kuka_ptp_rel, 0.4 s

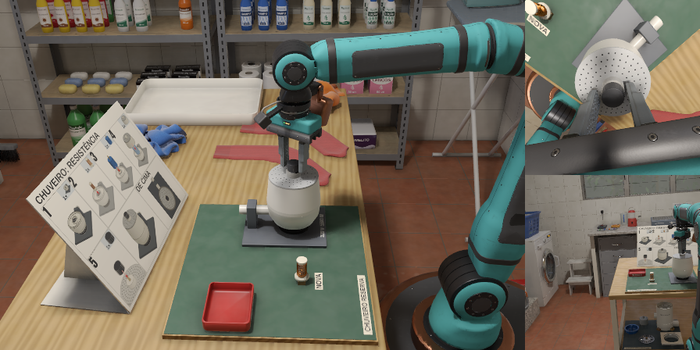R joints 0 -14 108 0 86 127, 509 -2 188, 0 0 -100, 79 -61 0, 37. Camera 564 1036 805, 1 -85 -53, -100 1 -3

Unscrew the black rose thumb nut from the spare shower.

PTP_REL {A1 -0.04, A2 -0.09, A3 0.07, A4 -0.06, A5 -0.08, A6 0.63}
GRIP(0.0)
